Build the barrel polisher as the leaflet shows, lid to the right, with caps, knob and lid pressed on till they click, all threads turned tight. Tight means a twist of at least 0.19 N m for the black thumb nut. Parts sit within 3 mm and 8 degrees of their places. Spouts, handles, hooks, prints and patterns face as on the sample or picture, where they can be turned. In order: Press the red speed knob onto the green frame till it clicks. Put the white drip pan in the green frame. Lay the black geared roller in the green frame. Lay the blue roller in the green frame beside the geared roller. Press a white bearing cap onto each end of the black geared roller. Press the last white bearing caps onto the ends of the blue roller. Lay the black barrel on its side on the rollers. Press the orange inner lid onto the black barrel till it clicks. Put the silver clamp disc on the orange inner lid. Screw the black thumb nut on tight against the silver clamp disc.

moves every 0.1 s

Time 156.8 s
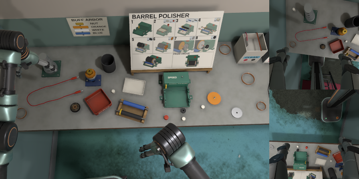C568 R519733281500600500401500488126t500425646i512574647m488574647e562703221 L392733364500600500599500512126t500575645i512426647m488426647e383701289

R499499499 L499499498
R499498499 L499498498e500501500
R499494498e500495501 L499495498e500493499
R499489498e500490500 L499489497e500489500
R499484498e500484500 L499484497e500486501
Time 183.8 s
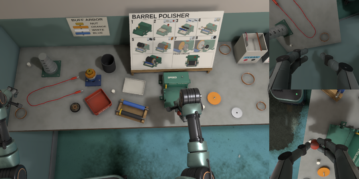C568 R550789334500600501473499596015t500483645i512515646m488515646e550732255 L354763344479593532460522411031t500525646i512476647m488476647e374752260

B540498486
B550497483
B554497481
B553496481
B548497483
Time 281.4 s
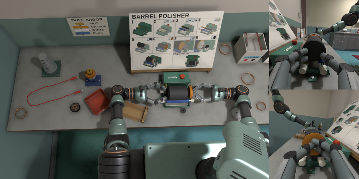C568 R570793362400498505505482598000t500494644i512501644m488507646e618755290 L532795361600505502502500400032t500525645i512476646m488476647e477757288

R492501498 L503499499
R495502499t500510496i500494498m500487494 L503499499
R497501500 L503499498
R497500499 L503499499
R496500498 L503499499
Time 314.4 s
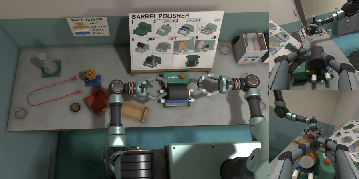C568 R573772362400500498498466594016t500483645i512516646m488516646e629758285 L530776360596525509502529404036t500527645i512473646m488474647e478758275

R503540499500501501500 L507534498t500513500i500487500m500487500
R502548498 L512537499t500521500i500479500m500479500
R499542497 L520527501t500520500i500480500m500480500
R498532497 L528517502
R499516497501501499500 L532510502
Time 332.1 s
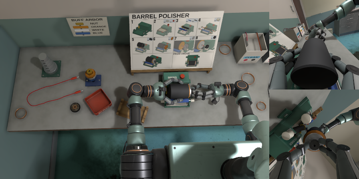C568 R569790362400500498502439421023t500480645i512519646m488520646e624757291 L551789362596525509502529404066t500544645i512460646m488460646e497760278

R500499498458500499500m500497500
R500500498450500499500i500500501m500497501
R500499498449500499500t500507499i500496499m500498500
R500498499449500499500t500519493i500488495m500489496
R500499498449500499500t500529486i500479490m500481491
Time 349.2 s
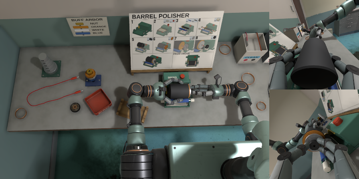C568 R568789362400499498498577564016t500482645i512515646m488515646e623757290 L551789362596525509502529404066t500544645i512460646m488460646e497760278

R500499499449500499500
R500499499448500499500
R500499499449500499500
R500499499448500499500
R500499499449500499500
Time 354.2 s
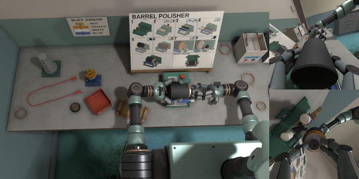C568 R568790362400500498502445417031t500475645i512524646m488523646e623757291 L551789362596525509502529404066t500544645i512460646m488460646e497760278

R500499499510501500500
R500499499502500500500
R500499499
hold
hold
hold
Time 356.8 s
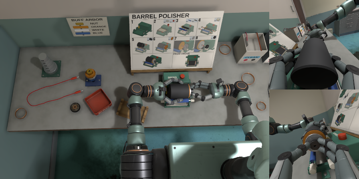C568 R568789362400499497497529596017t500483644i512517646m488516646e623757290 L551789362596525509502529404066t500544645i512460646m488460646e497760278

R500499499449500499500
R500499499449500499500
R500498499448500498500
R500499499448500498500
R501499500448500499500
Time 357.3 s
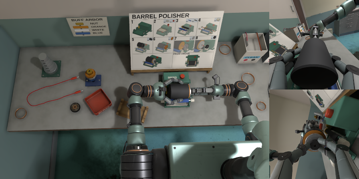C568 R568789362400500498499598522017t500483644i512517646m488517646e623757290 L551789362596525509502529404066t500544645i512460646m488460646e497760278

R500499500449500499500
R500499499448500499500
R500499499448500499500t500521490i500481492m500483493
R500500499449500499500t500524488i500480491m500480491
R500499499511500500500t500526487i500480491m500478490 L500499499500500500500
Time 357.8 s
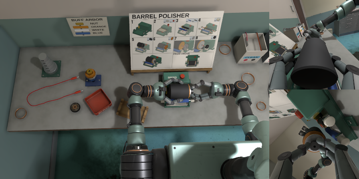C568 R568789362400500498501579439016t500483644i512514645m488518646e623757290 L552789362596525509502529404066t500544645i512460646m488460646e497760278

R500498498i500483492
Rm500479491
hold
hold
R500499498494500500500t500528485i500480491m500476489
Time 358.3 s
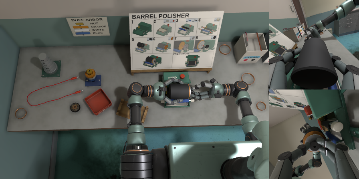C568 R568789362400500498500593463016t500483644i512514645m488517646e623757290 L552789362596525509501529404066t500544645i512460646m488460646e497760278

R500499499489500500500
R500499499487500500500
R500499499486500500500
R500499498485500500500
R500498499486500500500
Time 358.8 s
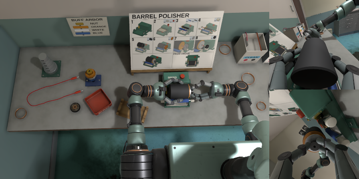C568 R568789362400499498500581441016t500483644i512514645m488517646e623757290 L552789362596525509501528404066t500544645i512460646m488460646e497760278

R500498499486500500500
R500499499486500500500
R500499499486500500500
R500499499486500500500
R500498499489500500500
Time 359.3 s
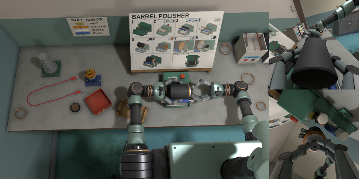C568 R568789362400499498501563423015t500483644i512513645m488518646e623757291 L552789362596525509501528404066t500544645i512460646m488460646e497760278

R500498499493500500500
R500499498495500500500
R500499499495500500500i500483492m500475489 Lm500528492
R500499499495500500500
R500498499495500500500
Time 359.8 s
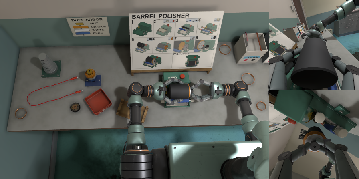C568 R568789362400499498501556417015t500483644i512513645m488518646e623757291 L552789362596525509501528404066t500544645i512460646m488461646e497760278

hold
hold
hold
R500499499493500500500
R500499499488500499500
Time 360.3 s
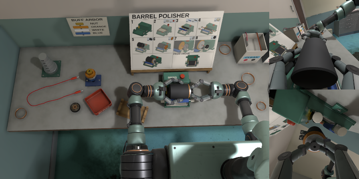C568 R568789362400499498501550413015t500483644i512513645m488518646e623757291 L552789362596525509501528404066t500544645i512460646m488461646e497760278

R500499499486500499500
R500499499485500500500
R500499499485500500500
R500499499485500500500
R500499499486500500500t500527486m500474488
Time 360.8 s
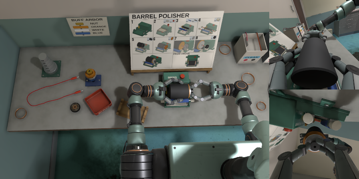C568 R568790362400500498502528404015t500483644i512513645m488518646e623757291 L552789362596525509502528404066t500544645i512460646m488461646e497760278

R500498499486500500500
R500498499489500500500
R500499499493500500500
R500499499500500500500 L500499499500500500500
hold
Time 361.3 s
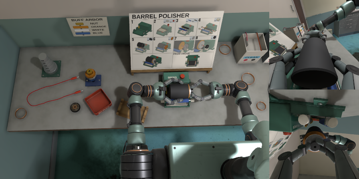C568 R568790362400500498502516401015t500484644i512512645m488518646e623757291 L552789362597525509502527404066t500544645i512460646m488461646e497760278

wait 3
Rt500526487i500485494
Rt500513495i500493497m500487495
Rt500499500i500500501m500500501
Rt500498500i500501500m500501500
Rt500497500i500503500m500502500
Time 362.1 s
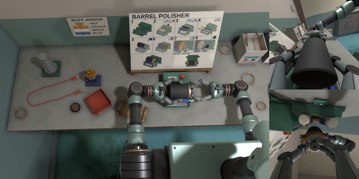C568 R568790362400500498502516401018t500482645i512513645m488520647e623757291 L552789362597525509502527404066t500544645i512460646m488460646e497760278

Rt500497499i500504499m500503499
Rt500495500i500509500m500505499
Rt500495501i500510501m500504500
Ri500510501m500502500
R505499499m500501501
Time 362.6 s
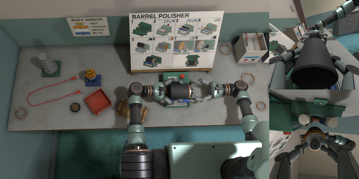C568 R568789362400499498502515401032t500476645i512524646m488524646e623757291 L552789362596525509502528404066t500544645i512460646m488460646e497760278

R514499499i500502501
R521499499t500499500i500499500 L500501499
R526499499i500498500 L500507499
R524499499 L499511499
R518499499 L499511499
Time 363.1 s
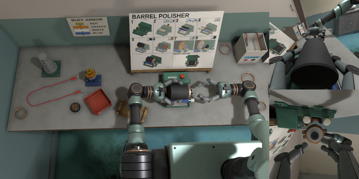C568 R579789362400499498502515401034t500474645i512525646m488525647e630755292 L552792362596525509502528404066t500544645i512460646m488461646e497760279

R511499500 L499508499
R504499499 L500504499
L500502499
hold
hold
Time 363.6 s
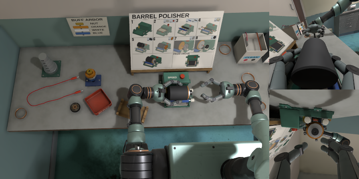C568 R582790362400500498502515401034t500474645i512525646m488525647e631755292 L552795362597525509502528404066t500544645i512460646m488461646e497760280

hold
L499500498
L498500498t500473496i500522497m500522496
Lt500491499i500508499m500508499
Lt500501500i500499500m500499500
Lt500502500i500498500m500498500
Lt500503500i500497500m500497500
L499500499t500504500i500497500m500497500
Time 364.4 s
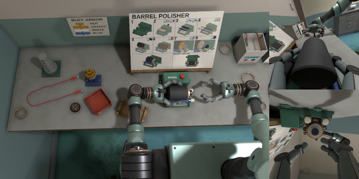C568 R582789363400499498502515401034t500474645i512525646m488525647e631755292 L551795362596525509502528404073t500547645i512456646m488457646e496760279

Lt500507500i500492500m500491500
Lt500504500i500491500m500493500
Li500495500
Lm500498500
hold
Lm500500501
R500498499 L499498499
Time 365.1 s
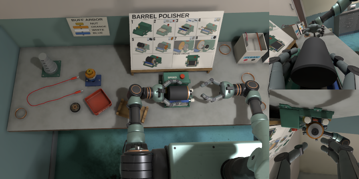C568 R582789363400499498502515401034t500474645i512525646m488525647e631755292 L551795362596525509502528404085t500551645i512449646m488449646e496760280

R501497499 L496498499
R503495499 L490497498
R505492499 L482494497
R507490499 L475492496
R507489499 L470490496
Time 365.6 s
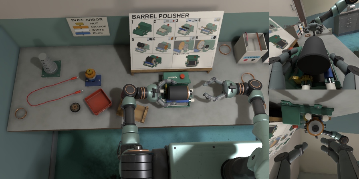C568 R584786363400500498502515401034t500474645i512525646m488525647e633755291 L542793361596525509502528404084t500551645i512449646m488450647e491760278

R507489499 L467487496
R506491499 L468484496
R504494499 L472483496
R502497499 L480485497
L487488498
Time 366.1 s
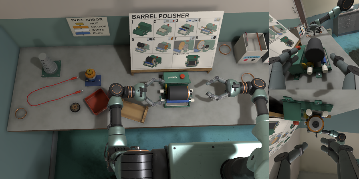C568 R587783363400500498502515401034t500474645i512525646m488525647e635755290 L528785359596525509502528404085t500551645i512449646m488450647e478758276

L494493498
hold
L501499499
hold
hold
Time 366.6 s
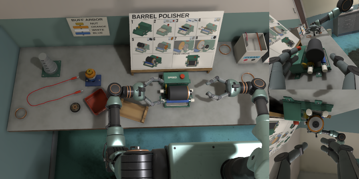C568 R587783363400500498502515401034t500474645i512525646m488525647e635755290 L527784359596525509502528404085t500551645i512449646m488450647e477758275

hold
hold
hold
hold
hold
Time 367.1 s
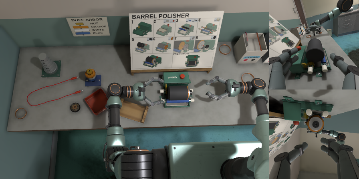C568 R587783363400500498502515401034t500474645i512525646m488525647e635755290 L527784359596525509502528404085t500551645i512449646m488450647e477758275

done
